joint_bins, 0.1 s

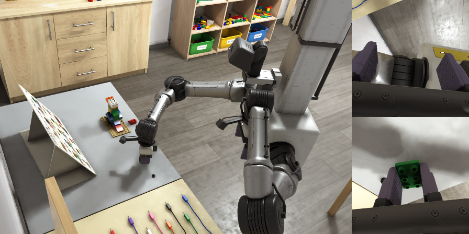R joints 74 22 -84 95 76 -91 68, 511 -39 49, 0 0 -100, 8 -100 0, 31. L joints 128 54 -63 136 149 -108 98, 199 222 427, 1 1 -100, 1 -100 -1, 94. Torso joints 200. Base. Camera 526 1004 1182, -9 -76 -64, -99 2 11

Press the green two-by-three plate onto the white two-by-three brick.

131 135 133 125 131 125 133 0 128 128 128 128 128 128 128 255 128 128 128 128
